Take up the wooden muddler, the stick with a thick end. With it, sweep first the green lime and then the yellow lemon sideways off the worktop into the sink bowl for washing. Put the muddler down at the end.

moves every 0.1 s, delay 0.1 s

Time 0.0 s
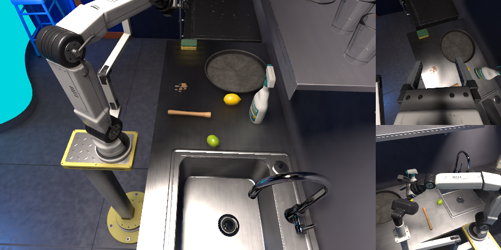C555 R499619468538562569592479468068

hold
R500503497502501502500
R500509493505502505500
R500515489508503508500
R500520485510505511500
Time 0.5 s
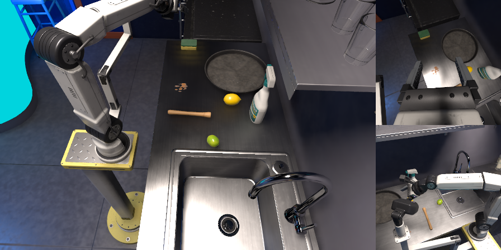C555 R499622467536561571593485465068

R500524482511508511500
R501526481512510511500
R501527481511511511500
R502528481509512510500
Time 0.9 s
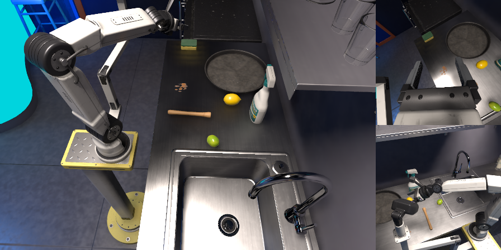C555 R499632459536554576589507454068

R502527482507513509500
R502526483505513508500
R502526483504513507500
R502529482503514507500
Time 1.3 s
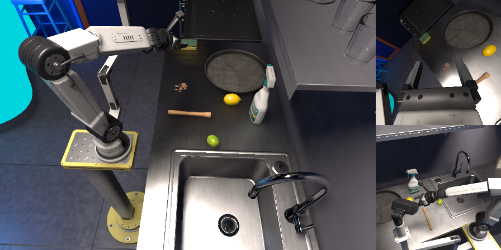C555 R500643452543552574577522440068

R502531481501515507500
R502528483499514506500
R502525485498512506500
R501523486497511506500
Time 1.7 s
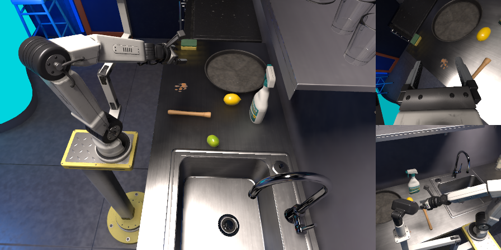C555 R501655444552555565560530426068

R501527484495513507500
R501534481493515508500
R501538478491517510500
R501539477489518511500
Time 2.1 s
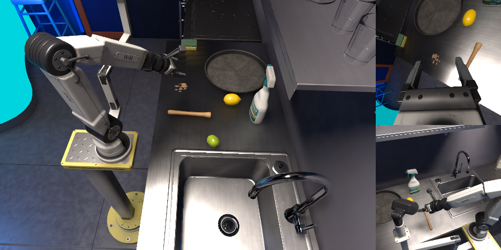C555 R501667437557565549541529414068

R500541477487519512500
R500541477486519513500
R499540477485519514500
R498538478485519515500
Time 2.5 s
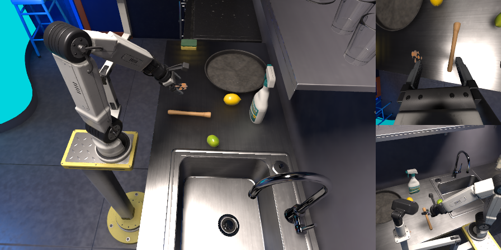C555 R502685427553582519511516402068

R498530483488515513500
R498520489492510509500
R499511494496505505500
hold
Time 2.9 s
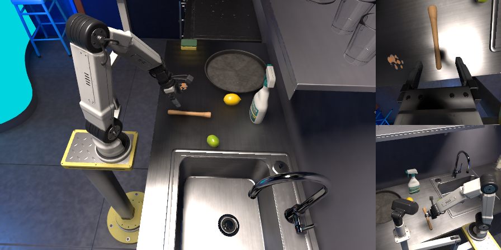C555 R501696420541591497491500400068

R500500500500501500500
hold
hold
R501512502500500500486
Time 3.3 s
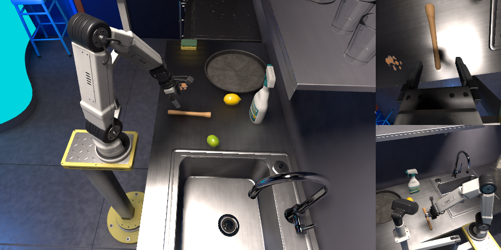C555 R501696420540592496490500401068

R503525504
R503538506500499500500
R503544506500499500491
R502542505
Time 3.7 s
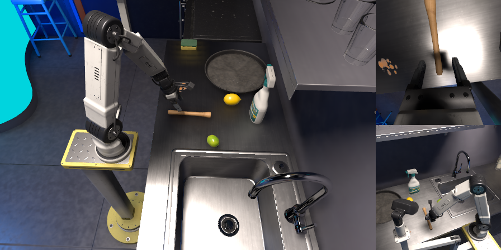C555 R502708422540592496490500400046

R501536503
R501528502
R500520501
R500511500501500500500
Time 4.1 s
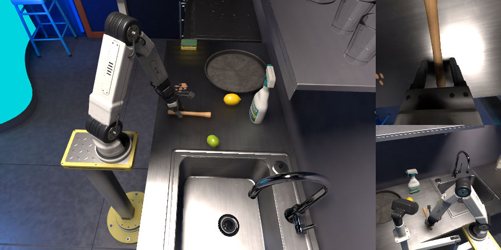C555 R502722423540592496491499400045

hold
hold
R500500500500500500460
R500500500500500500460
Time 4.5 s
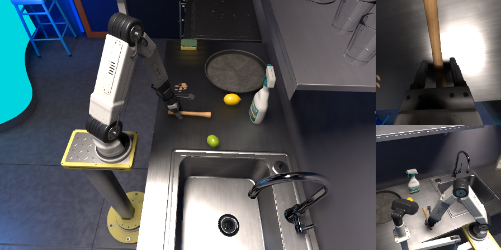C555 R502724423540592497491500400044

R500500501500500500465
hold
hold
hold
R501490500
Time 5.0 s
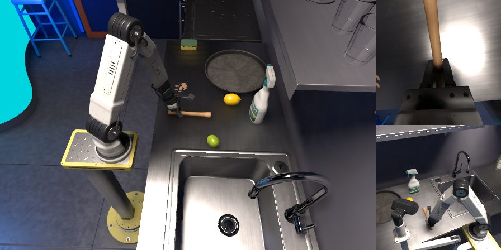C555 R502724423540592496491500400018

R501478499
R501468498
R503463496
R508465487500499501500
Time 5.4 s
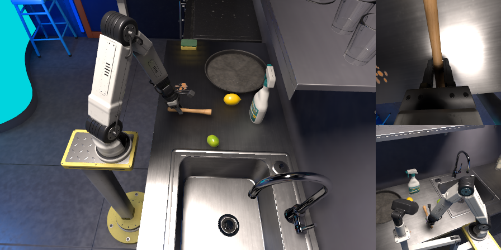C555 R502716423540592496491500400018

R513471476500498502500
R518484466500498503500
R522496461500498504500
R522502459500498504500
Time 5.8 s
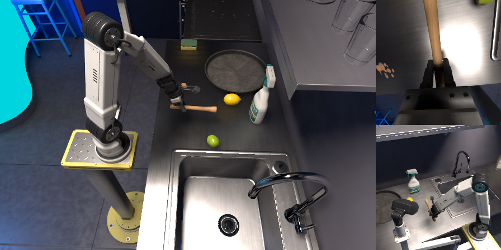C555 R508704414537593498492500400018

R521502463500498503500
R516502471500498503500
R511501480
R505500490
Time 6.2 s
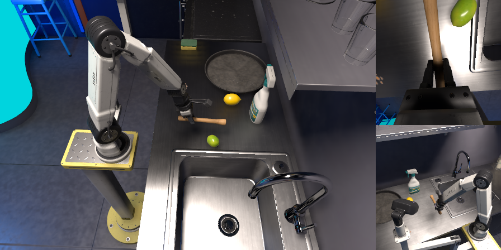C555 R516706398532595499495501400018

R502500497
hold
hold
R500511500497500501500
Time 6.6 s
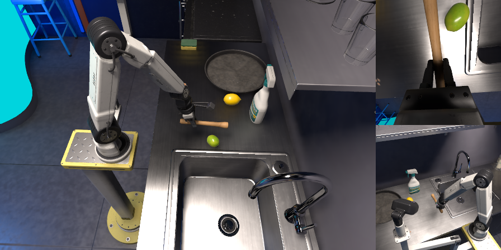C555 R518706396532595499495500400018

R499523499494499501500
R499529498493499501500
R500528496493500500500
R499520489493500500500
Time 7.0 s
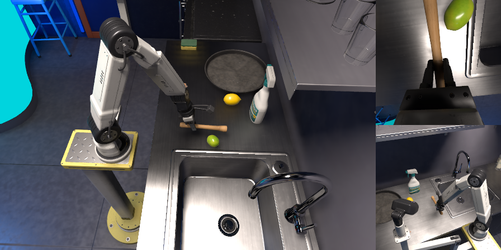C555 R517714395530595493496493400018

R497509482494499500500
R497502477495500501500
R497500476496500500500
R496500475496500500500
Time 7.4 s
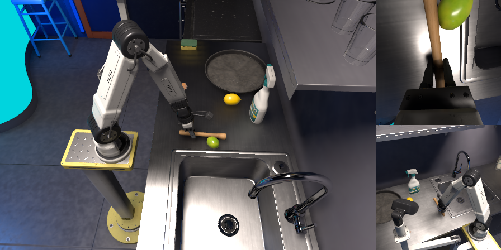C555 R517719388530594484497484401018

R494500472496500500500
R495500472495500500500
R495499473495500500500
R496496475
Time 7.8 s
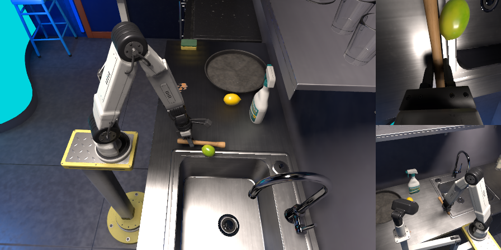C555 R515719377530593479497479402018

R497491480498500500500
R500484494501500500500
R504476508504500500500
R507473519506500500500
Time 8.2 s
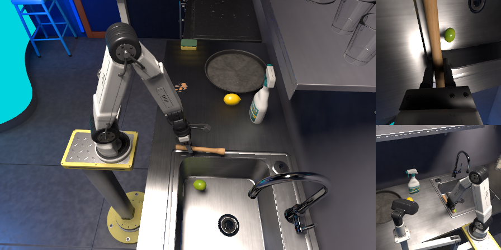C555 R513715370530593477497477403018

R512476531506500499500
R517481541505500499500
R520489547504500499500
R521495550504500499500
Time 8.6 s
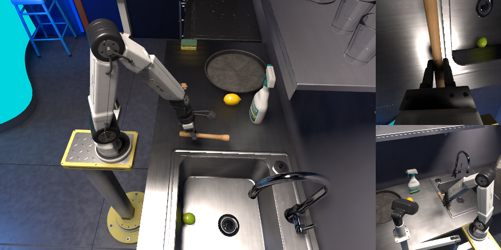C555 R518705382531594484497484401018

R522497551503500499500
R522497551503500499500
R522497551503500499500
R521497551503499499500
